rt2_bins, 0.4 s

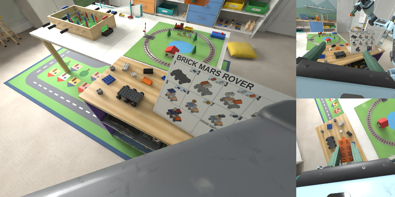R 560 -292 435, 49 32 -81, 54 -84 -1, 30. L 443 311 341, 28 -96 -7, -96 -27 -10, 110. Base. Camera 180 -22 544, 54 -17 -82, -30 -95 0

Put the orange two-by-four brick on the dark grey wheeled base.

0 149 191 103 116 147 78 255 128 128 128 128 128 128 0 128 128 128
